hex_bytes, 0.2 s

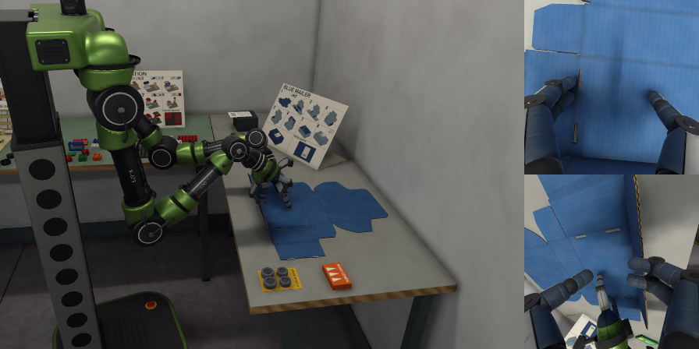R 61 711 1195, 25 96 15, -97 25 -4, 41, tips 0 -32 130, 12 27 131, -12 26 131. L 110 792 1362, 41 90 12, 21 3 -98, 99, tips 0 58 145, 12 -57 147, -12 -60 145. Base. Camera 1613, 2 46 89, 100 -4 0

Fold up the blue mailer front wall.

8277897DC793613AE5A4E80080080080080E80080083180080080080080080080038B800800800800800800800800800800800800
